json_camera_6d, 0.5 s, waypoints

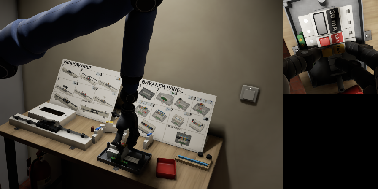R -74 236 1339, -8 90 44, 63 -29 72, 31, tips 0 -28 176, 15 32 178, -15 18 176. Base. Camera 829, 9 -91 -40
{"arm": {"position": [-0.074, 0.236, 1.339], "rotation": [-0.775, -0.333, 0.537, 0.626, -0.293, 0.722], "gripper": 0.031, "thumb": [0.000, -0.028, 0.176], "index": [0.015, 0.032, 0.178], "middle": [-0.015, 0.018, 0.176]}, "base": [0.000, 0.000, 0.000]}

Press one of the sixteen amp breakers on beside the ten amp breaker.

{"arm": {"position": [-0.076, 0.246, 1.343], "rotation": [-0.775, -0.333, 0.537, 0.626, -0.293, 0.722], "gripper": 0.015, "thumb": [0.000, -0.015, 0.173], "index": [0.015, 0.017, 0.175], "middle": [-0.015, 0.018, 0.176]}, "base": [0.000, 0.001, 0.001]}
